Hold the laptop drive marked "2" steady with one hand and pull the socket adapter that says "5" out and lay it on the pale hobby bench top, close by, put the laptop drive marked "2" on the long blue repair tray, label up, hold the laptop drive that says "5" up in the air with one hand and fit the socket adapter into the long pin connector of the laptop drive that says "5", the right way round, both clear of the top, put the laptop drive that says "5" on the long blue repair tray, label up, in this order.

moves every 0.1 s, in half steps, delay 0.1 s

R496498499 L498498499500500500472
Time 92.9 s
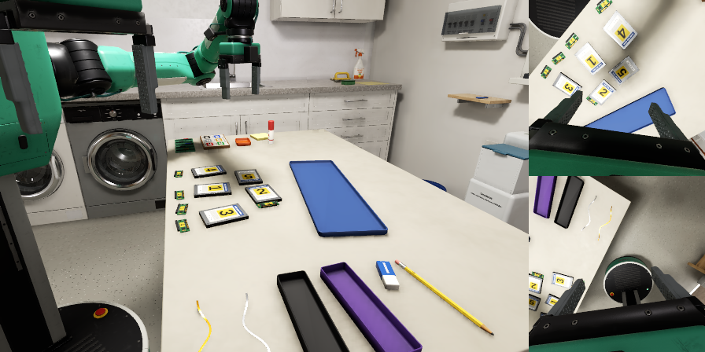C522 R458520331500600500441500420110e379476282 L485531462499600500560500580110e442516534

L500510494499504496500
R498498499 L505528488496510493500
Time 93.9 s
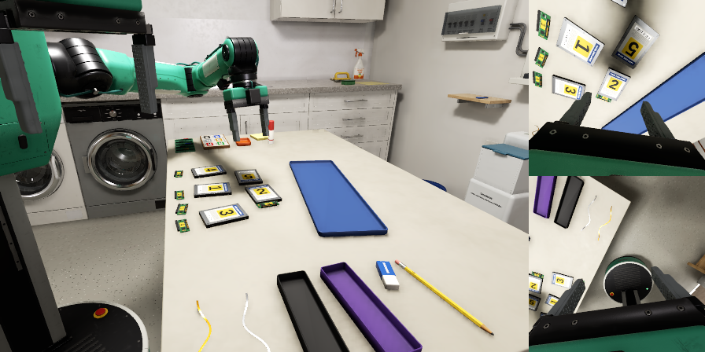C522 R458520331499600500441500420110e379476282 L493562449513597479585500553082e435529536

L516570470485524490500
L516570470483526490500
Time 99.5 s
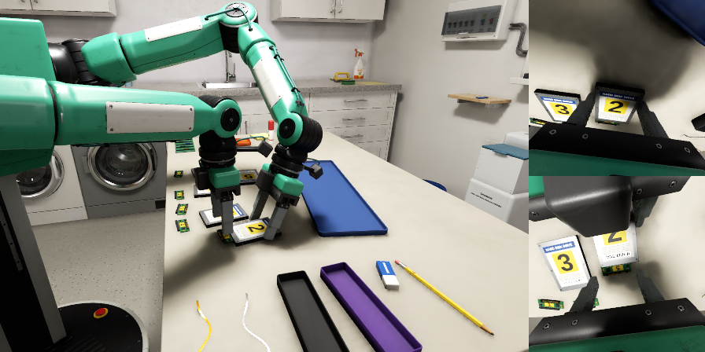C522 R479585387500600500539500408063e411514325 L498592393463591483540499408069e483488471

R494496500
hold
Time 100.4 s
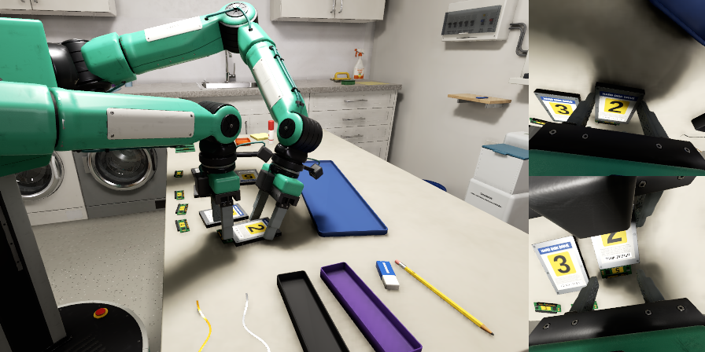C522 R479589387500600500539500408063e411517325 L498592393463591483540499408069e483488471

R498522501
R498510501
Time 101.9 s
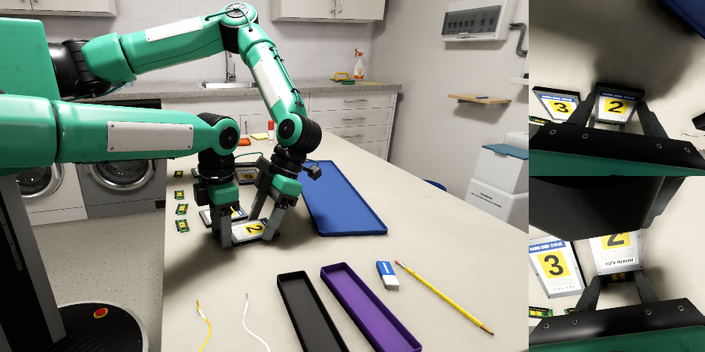C522 R478592387500600500542500409054e411518324 L497592393461591483540499408069e483488471

R479500492499514502500 L508498506
R476500488499502502500
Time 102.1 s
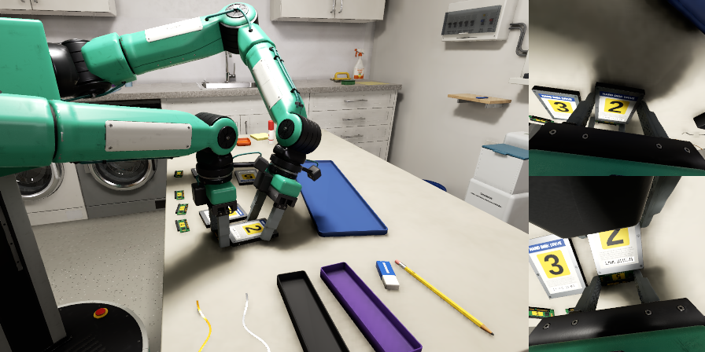C522 R477592386500600500538500407054e410518323 L496592393461590482540499408069e483488471

R475500486498494501500
R483498492501496498500
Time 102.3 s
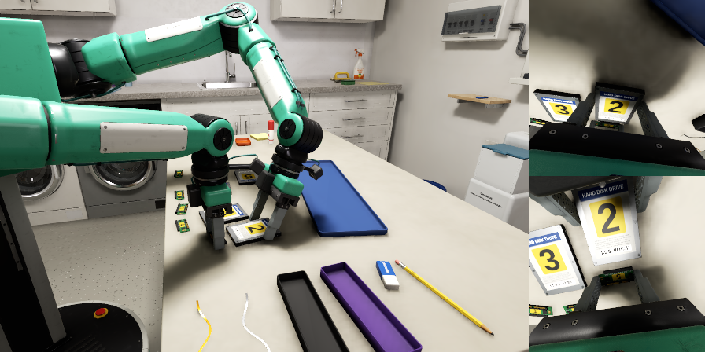C522 R474593385500600500540500408054e410518320 L498592393463591483540499408069e483488471

R488498495
hold
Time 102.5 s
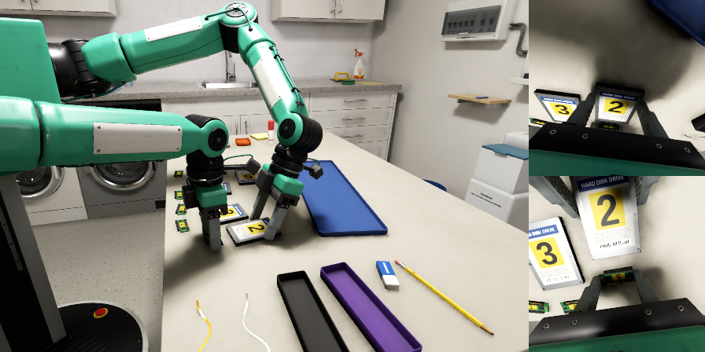C522 R473593384501600500540500408054e409518318 L498592393463591484540500408069e483488471

hold
hold
hold
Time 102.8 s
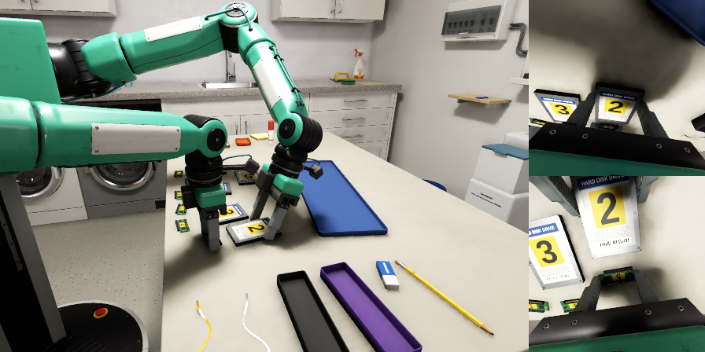C522 R473593385500600500540500408054e409518318 L498592393463591483540499408069e483488471

R498500499
R498500499500500500510
R498500499500500500509
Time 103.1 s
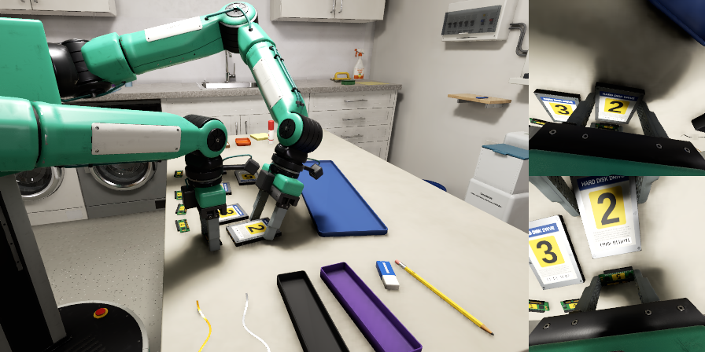C522 R473593384500600500540500408054e409518318 L498592393463591483540499408069e483488471

hold
hold
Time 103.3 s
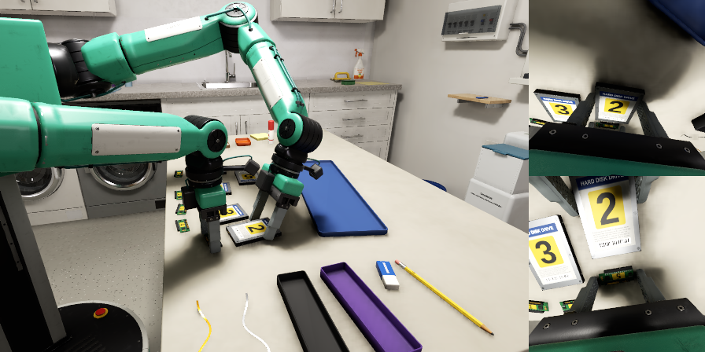C522 R473593384500600500540500408063e409518319 L498592393463591483540499408069e483488471

hold
hold
R498482501 L498468501
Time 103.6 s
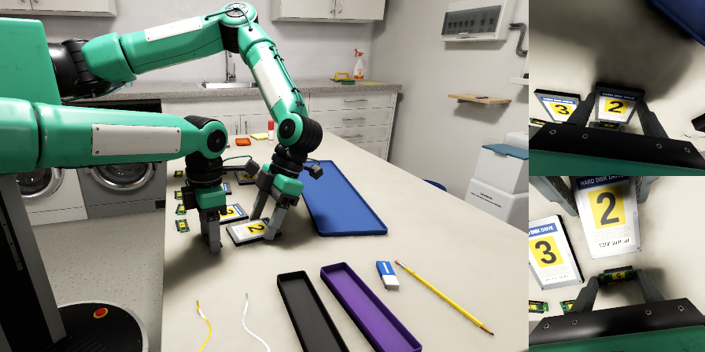C522 R473593384500600500540500408063e409518318 L498592393463591483540499408069e483488471

R498464501 L500442506500498500500
R496448499 L515442535500484500500
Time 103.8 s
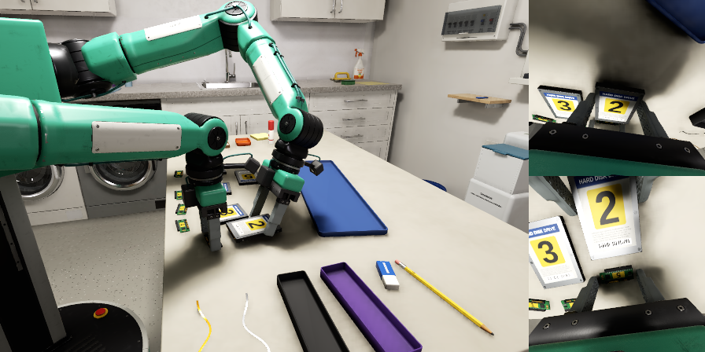C522 R473589385500600500540500408063e409516318 L498586394463591483540499408069e482485474

R494442500 L531460570501470502500
R498452501 L543480591501462502500
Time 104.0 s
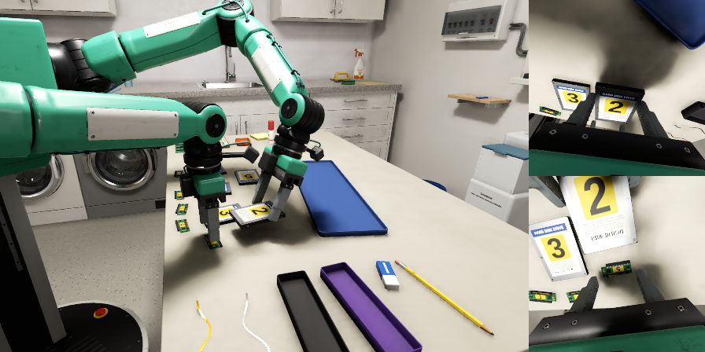C522 R473583384501600500540500408063e409513317 L502582401465591479550500414069e479484482

R498466501 L548496599500458500500e469514580
R498482499 L550502598500456500500
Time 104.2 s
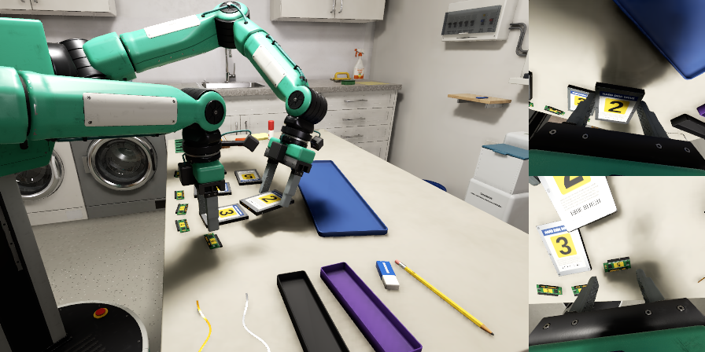C522 R473580385500600500540500408063e409511317 L508581412469591474564500423069e475486492

L550500598500458500500
L548500599500458500500
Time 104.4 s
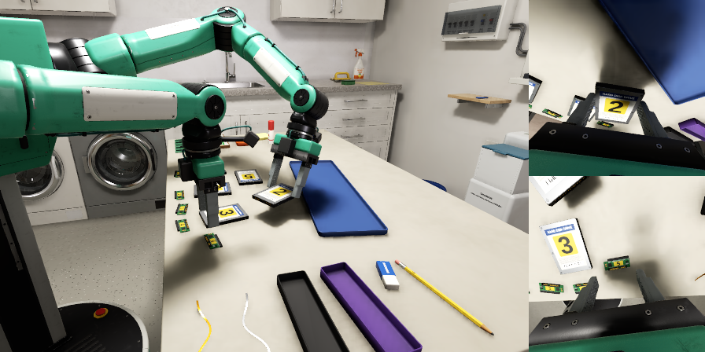C522 R473579384500600500540500408063e409510317 L514582423473591469575499434069e471489501

L548502599500456500500
L548502599500456500500
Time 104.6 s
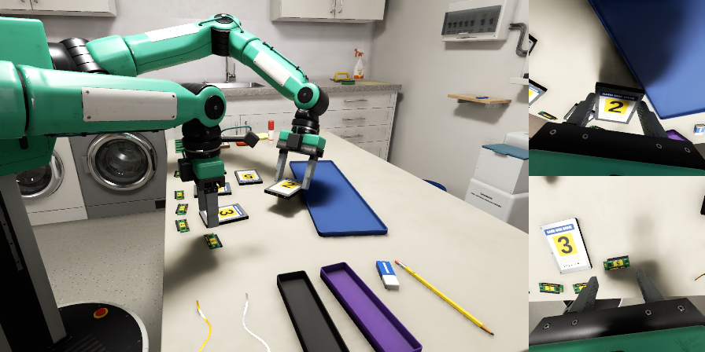C522 R473579384500600500540500408063e409510317 L520582433479591464585499448069e467493509

L548500599500458500500
L550500598500458500500
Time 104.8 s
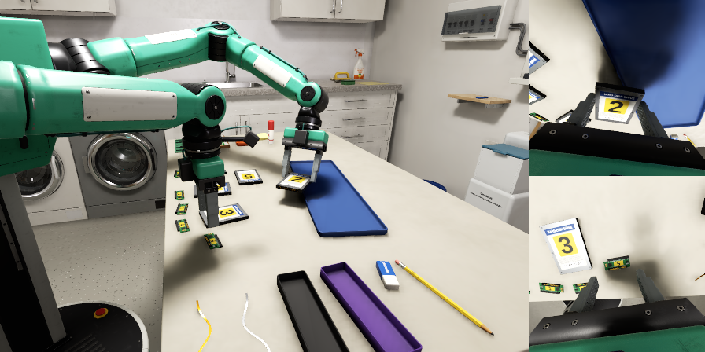C522 R473579385500600500540500408063e409510317 L526582444485591461593499463069e462497516

L550500598502458499500
L548500599502456499500
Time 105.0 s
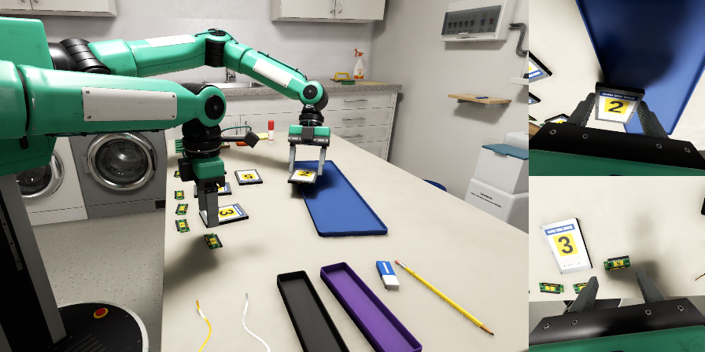C522 R473579385500600500540500408063e409510317 L532583455492591460598500478069e459502520

L544500593500458500500
L535500575500468500500
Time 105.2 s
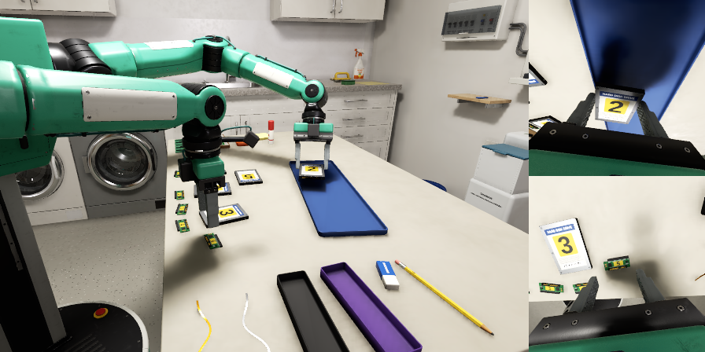C522 R473579385500600500540500408063e409510317 L537583466498591459600500495069e455506524

L523498552500478500500
L512494526501488498500
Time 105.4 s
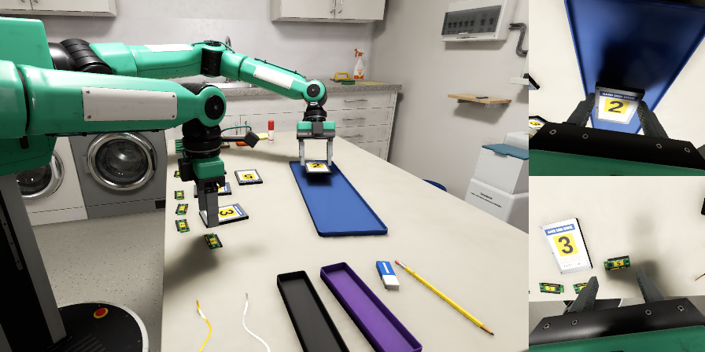C522 R473579385500600500540500408063e409510317 L541584472501591458600500504069e455508525

hold
L496494499500500500500
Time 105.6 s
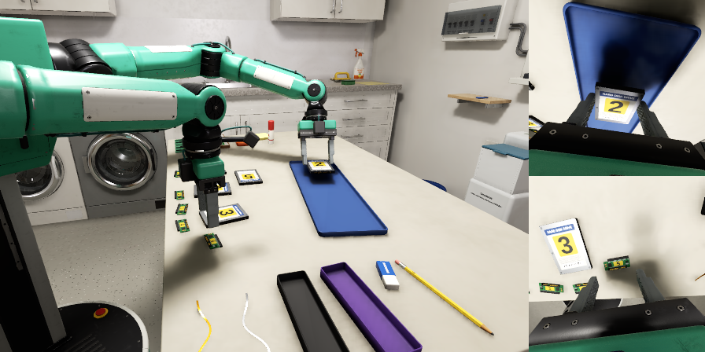C522 R473579384500600500540500408063e409510317 L541584473503591459600499505069e454509525

hold
hold
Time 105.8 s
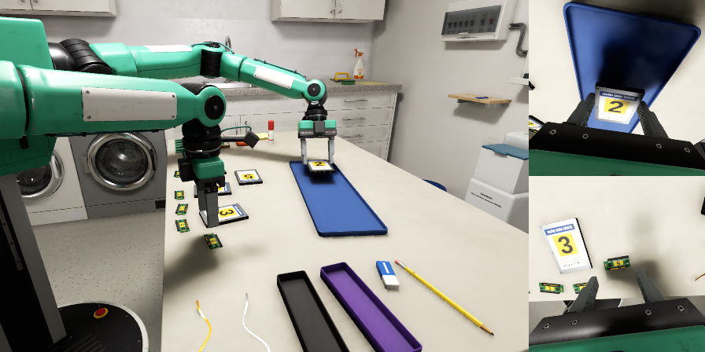C522 R473579384500600500540500408063e409510317 L541583472503591459600500505069e454508525

L494496502
L494496502
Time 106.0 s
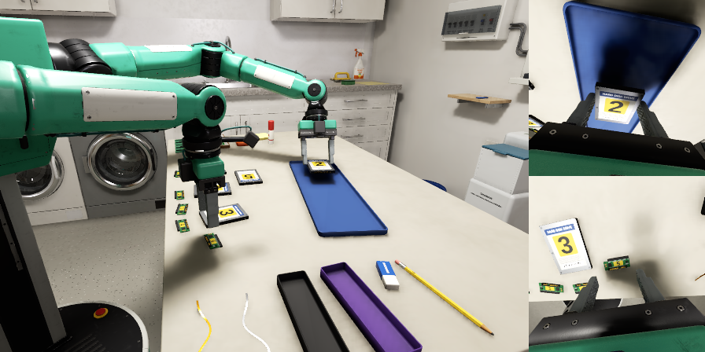C522 R473579384500600500540500408063e409510317 L541584473502591459600500505069e454508525

hold
L492494502
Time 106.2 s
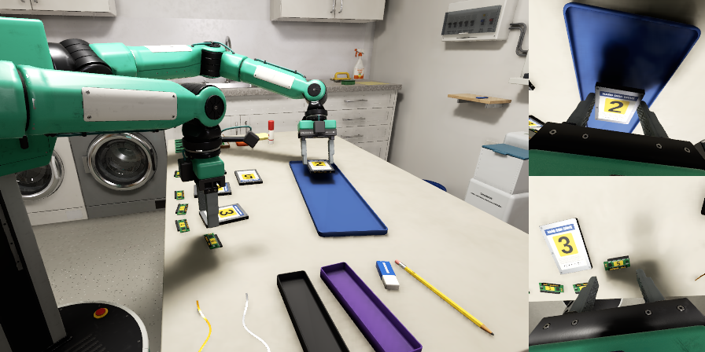C522 R473579385500600500540500408063e409510317 L541584473503591459600500505069e454509525

hold
hold
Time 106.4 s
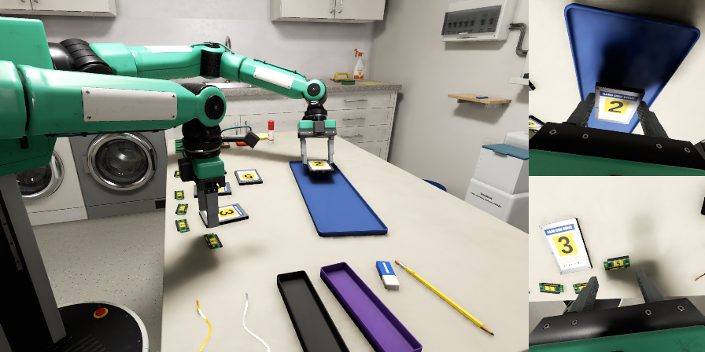C522 R473579385500600500540500408063e409510317 L541584473503591459600500505069e454510526

hold
L495508497
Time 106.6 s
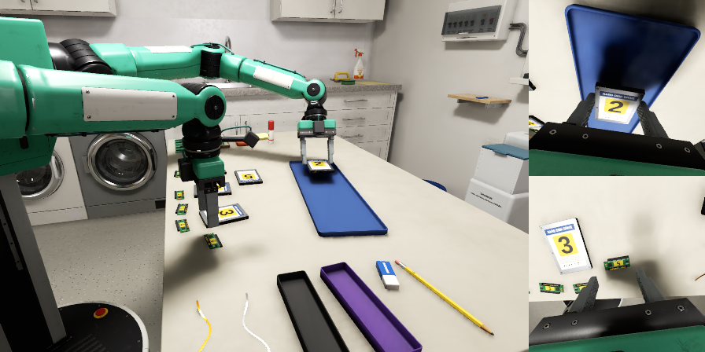C522 R473579385500600500540500408063e409510317 L541583473503591459600500505069e454509526

L495522497
L496530499
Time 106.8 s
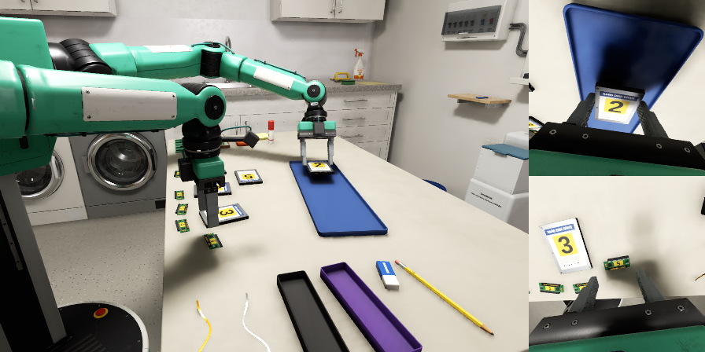C522 R473579384500600500540500408063e409510317 L541586473502591459600500505069e455508524

L498530501
L496518501
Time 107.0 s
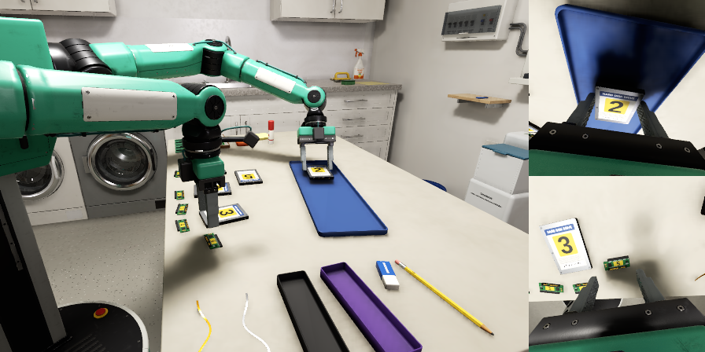C522 R473579385500600500540500408063e409510317 L541590473502591459600500505069e457506523

L494506500
L496498499
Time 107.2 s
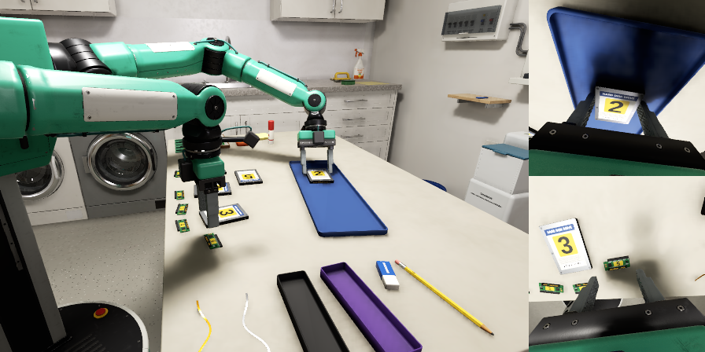C522 R473579385500600500540500408063e409510317 L541591473502591459600500505069e457506522

L496498499
hold
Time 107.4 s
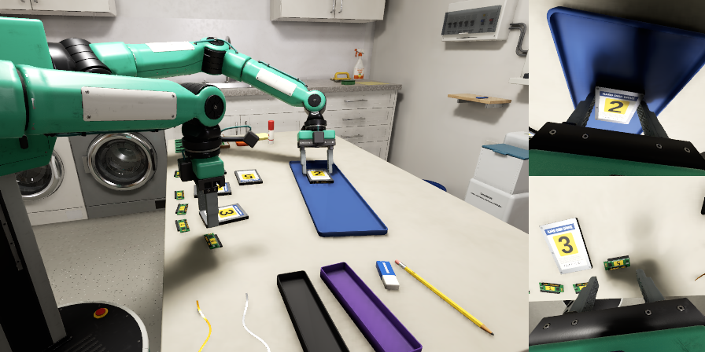C522 R473579384500600500540500408063e409510317 L541591473502591459600500505069e457505522

hold
L496498499499500498513
hold
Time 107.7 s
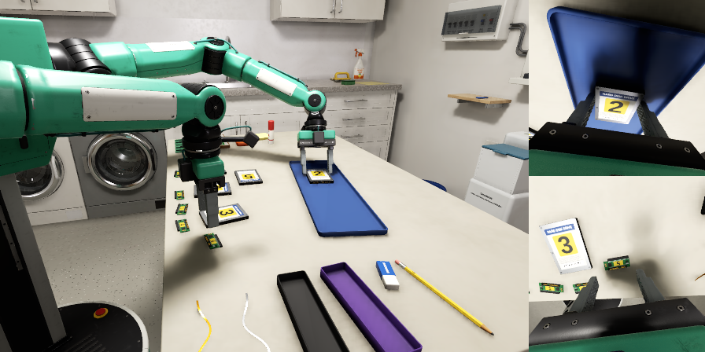C522 R473579384500600500540500408063e409510317 L541591473502591459600500505071e457506522

hold
hold
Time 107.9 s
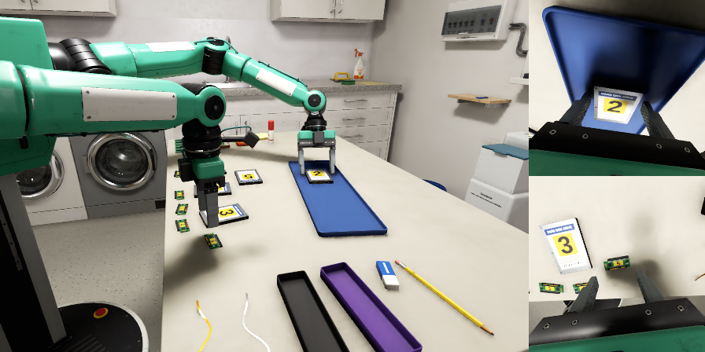C522 R473579384500600500540500408063e409510317 L541591473503591459600499505082e457506522

L494484500
L494462500
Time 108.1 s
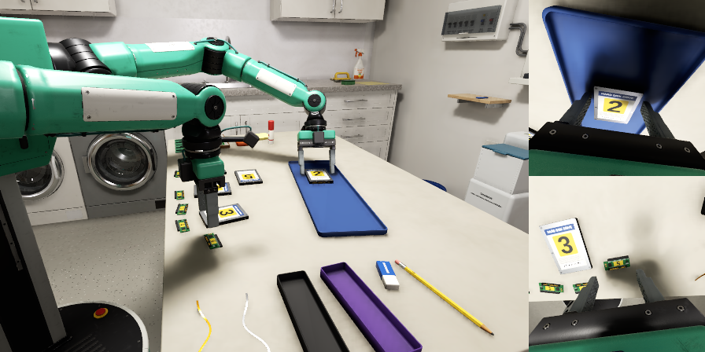C522 R473579384500600500540500408063e409510317 L541591473503591459600500505082e456506523

L480448497509500502500
L455452495522496504500
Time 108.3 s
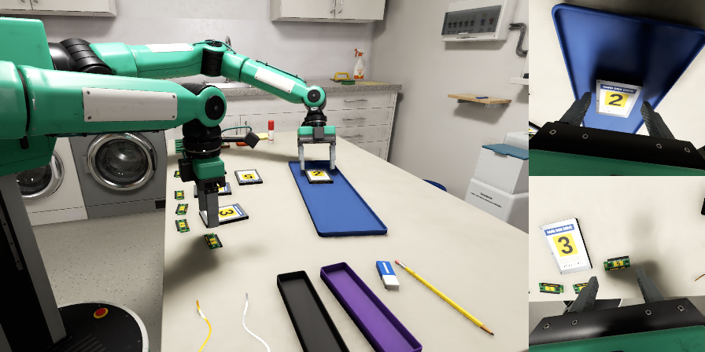C522 R473579385500600500540500408063e409510317 L540585472502592461600500505082e454509525

L437462491532494503500
L422480489545494504500
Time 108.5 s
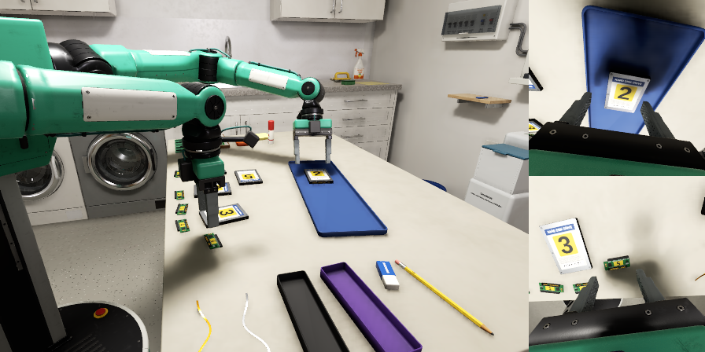C522 R473579385500600500540500408063e409510317 L534581471502596472600500507082e449520529

L411492488552492506500
L404496486554492507500
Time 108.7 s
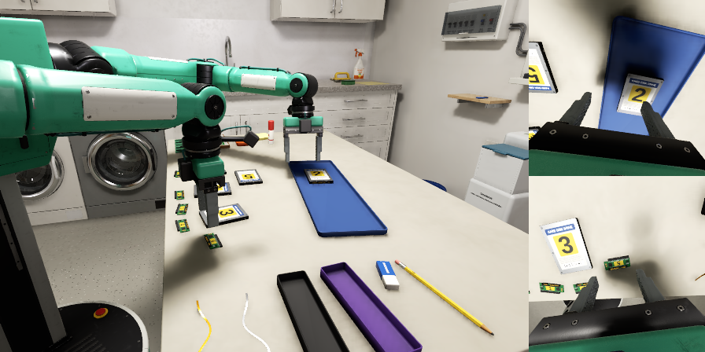C522 R473579385500600500540500408063e409510317 L524580470502600492599499510082e448523530

L404498486555492509500
L404500486555492511500
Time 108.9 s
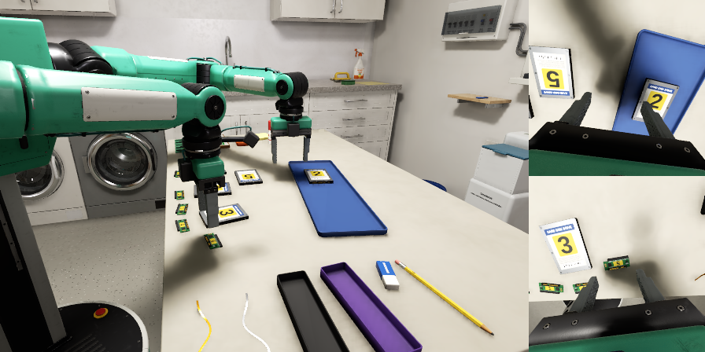C522 R473579384500600500540500408063e409510317 L514580469499599512599499513082e450518529

L404498486555492511500e555382453
L402498485556492513500e565378431
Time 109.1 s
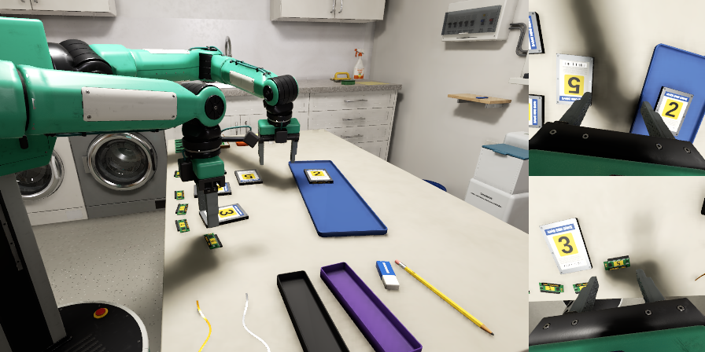C522 R473579385500600500540500408063e409510317 L505580468496595532599499516082e455506524

L406498486551492512500
L426498488539494512500
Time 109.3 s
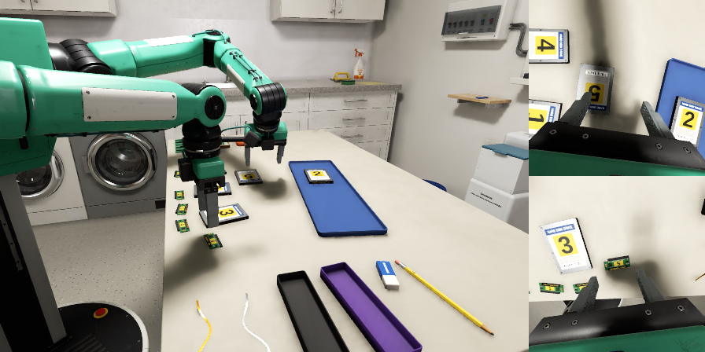C522 R473579384500600500540500408063e409510317 L495580466492586550598498519082e462495516

L448498492528496509500
L472500496514498506500
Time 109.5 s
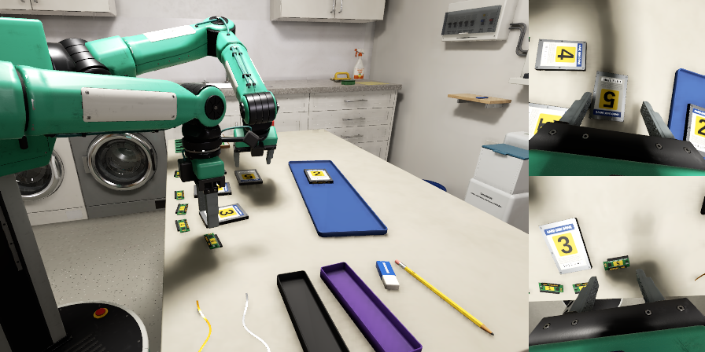C522 R473579384500600500540500408063e409510317 L489580466489580559598499520082e466490509

hold
hold
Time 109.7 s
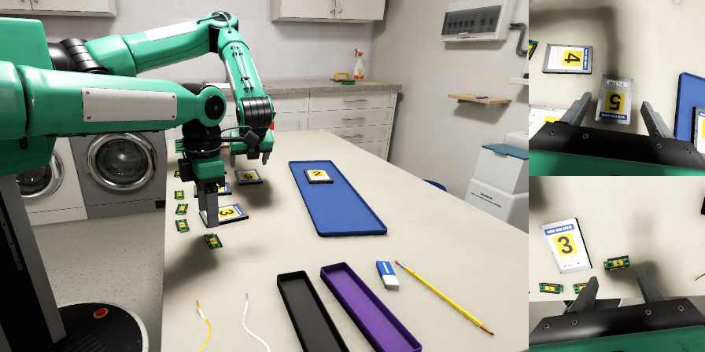C522 R473579384500600500540500408063e409510317 L488580465487578561598500521082e467489507

hold
hold
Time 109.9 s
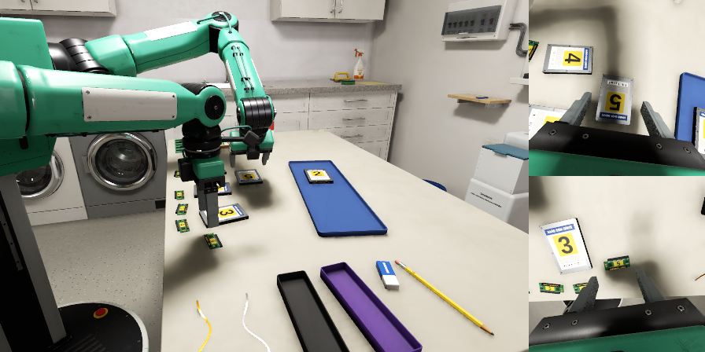C522 R473579384500600500540500408063e409510317 L488580465487578561598500521082e467489507

hold
L499498498
hold
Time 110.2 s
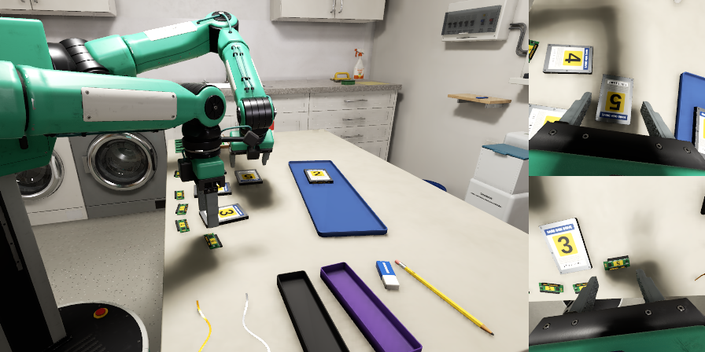C522 R473579384500600500540500408063e409510317 L488580465487578561598500521082e467489507

hold
R498500499 L498500501
R496512499 L498516501500498500500
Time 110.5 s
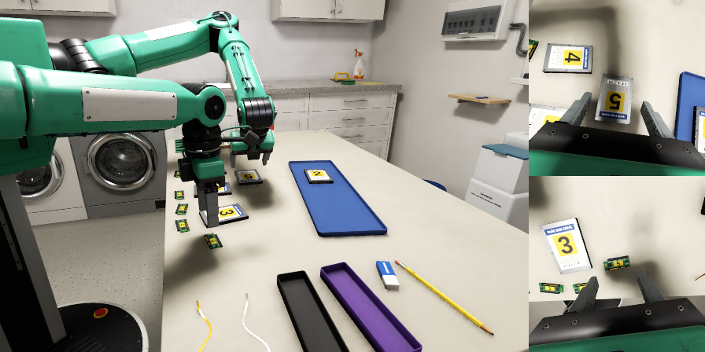C522 R473579384500600500540500408063e409510317 L488580465487578561598500521082e467489507

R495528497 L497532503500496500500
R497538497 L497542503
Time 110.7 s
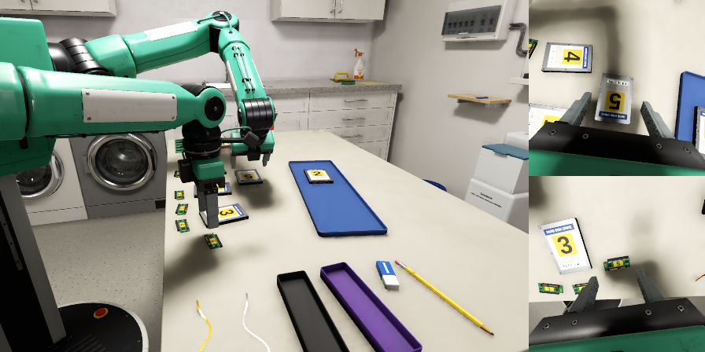C522 R473581384500600500540500408063e409512317 L488583465486578561598500522082e468489505

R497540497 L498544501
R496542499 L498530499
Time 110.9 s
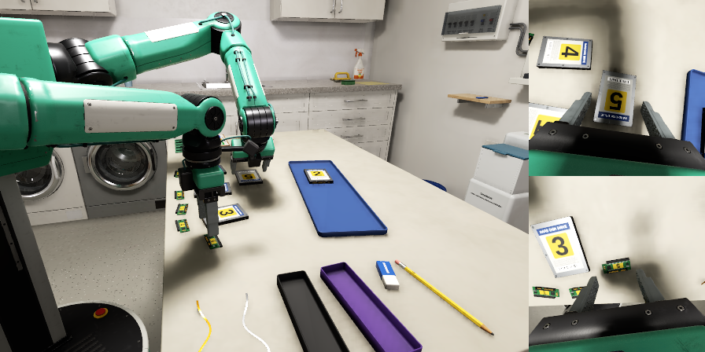C522 R473586384500600500540500408063e409515317 L488588466486578560597500523082e470490503

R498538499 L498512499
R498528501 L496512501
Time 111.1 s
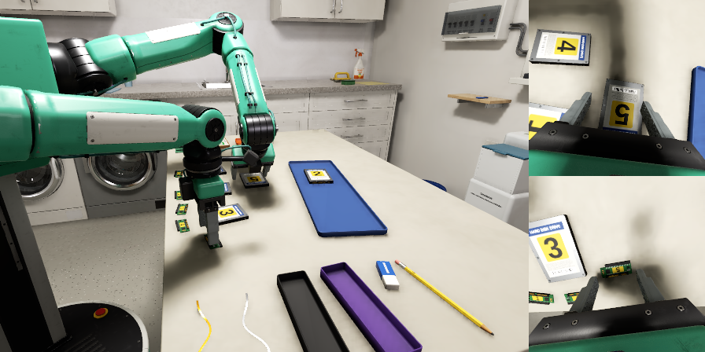C522 R472590384500600500540500408063e409517318 L489590466487578561597499523082e471490502

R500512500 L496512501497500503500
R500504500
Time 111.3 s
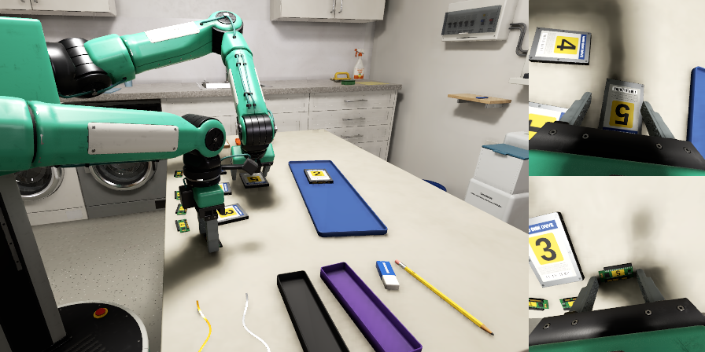C522 R472593384500600500540500408063e409518318 L489590466487578561597498523082e471490501

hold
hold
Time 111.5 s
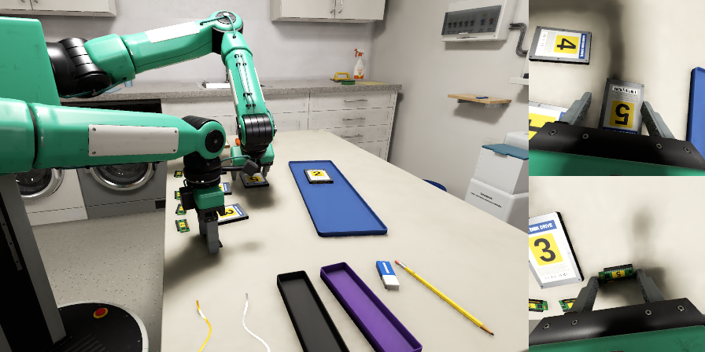C522 R472593384500600500540500408063e409518318 L489590466488578561597497523082e471490501

L496494501
L496478501
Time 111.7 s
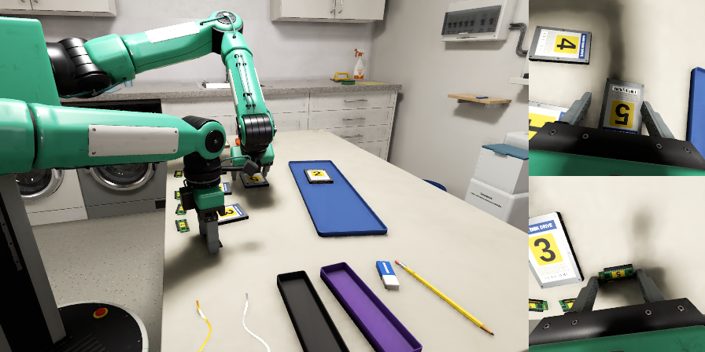C522 R472593384500600501540500408063e409518318 L489590465487578561597498523082e471490502

L504472493
R499500498 L511476482
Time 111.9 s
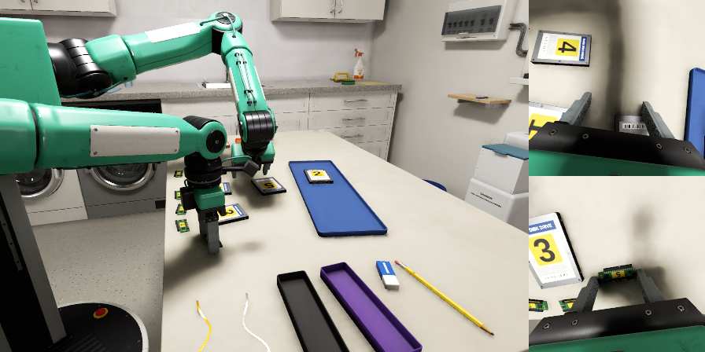C522 R473593384500600500540500408063e409518318 L489587465486579560597500523082e470489503

R499500498499502498500 L516488477
L515504479500498500500
